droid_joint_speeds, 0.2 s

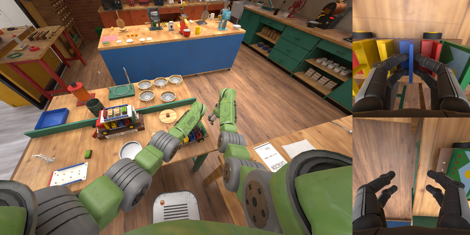R joints 17 29 20 50 138 122 15, 598 -359 114, 0 0 -100, -28 96 0, 67, tips 19 -41 147, 18 42 147, -18 42 147, -18 -41 147. L joints -40 44 15 24 147 101 -69, 528 -165 87, 0 3 -100, 22 -98 -3, 11, tips 19 13 145, 18 -14 146, -18 -13 146, -18 13 146. Torso joints 844. Base. Camera 109 -10 843, 60 -6 -80, -9 -100 0

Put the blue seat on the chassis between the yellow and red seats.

[0.00, 0.00, 0.00, 0.00, 0.00, 0.00, 0.00, 0.46, 0.000, 0.000, 0.000, 0.000, 0.000, 0.000, 0.000, 0.000, 0.000, 0.000, 0.000, 0.000, 0.00, 0.00, 0.00, 0.00, 0.00, 0.00, 0.00, 0.85, 0.000, 0.006, 0.001, 0.000, -0.007, 0.002, 0.000, -0.008, -0.001, 0.000, 0.008, 0.002, 0.000, 0.000, 0.000, 0.00]
